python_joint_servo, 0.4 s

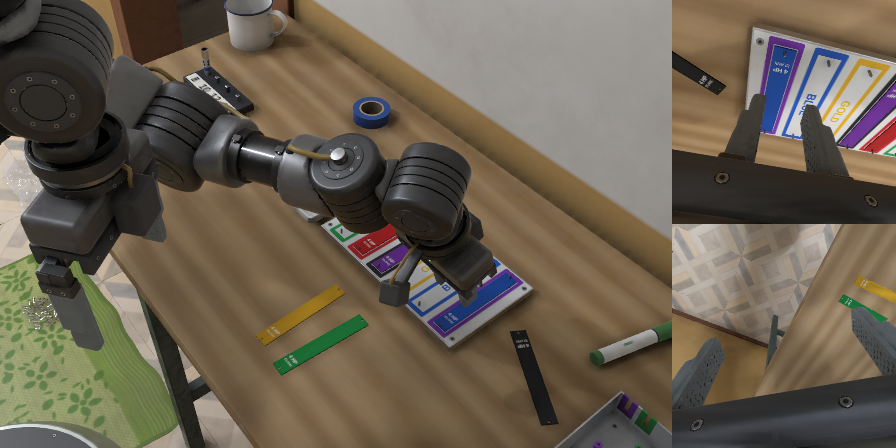R joints 138 -8 -130 103 -35 37 -158, 457 8 274, 0 0 -100, 0 100 0, 110. L joints 52 3 -22 56 5 -98 61, 726 249 64, 20 27 -94, -80 61 1, 32. Torso joints 782. Camera 734 -327 746, -18 67 -72, 97 26 0
right.servo_j([2.403, -0.138, -2.262, 1.796, -0.605, 0.644, -2.751])
right.gripper.move(0.110)
left.servo_j([0.911, 0.047, -0.383, 0.974, 0.084, -1.702, 1.067])
left.gripper.move(0.032)
torso.move(0.782)

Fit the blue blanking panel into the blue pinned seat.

right.servo_j([2.402, -0.137, -2.263, 1.796, -0.605, 0.644, -2.752])
left.servo_j([0.927, 0.032, -0.395, 0.925, 0.089, -1.666, 1.077])
